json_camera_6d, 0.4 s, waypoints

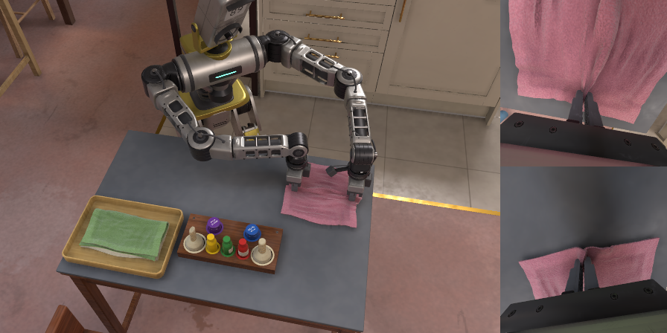R 150 67 1600, 3 63 77, 21 -76 61, 5. L 335 97 1566, 3 64 77, 22 -75 62, 6. Base. Camera 1300, -3 -63 -77
{"right": {"position": [0.150, 0.067, 1.600], "rotation": [-0.976, -0.145, 0.161, 0.214, -0.760, 0.614], "gripper": 0.005}, "left": {"position": [0.335, 0.097, 1.566], "rotation": [-0.976, -0.151, 0.158, 0.216, -0.755, 0.619], "gripper": 0.006}, "base": [0.000, 0.000, 0.000]}

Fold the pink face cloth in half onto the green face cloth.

{"right": {"position": [0.149, 0.060, 1.593], "rotation": [-0.976, -0.149, 0.156, 0.214, -0.762, 0.611], "gripper": 0.004}, "left": {"position": [0.336, 0.091, 1.560], "rotation": [-0.976, -0.151, 0.159, 0.218, -0.759, 0.614], "gripper": 0.005}, "base": [0.000, 0.000, 0.000]}
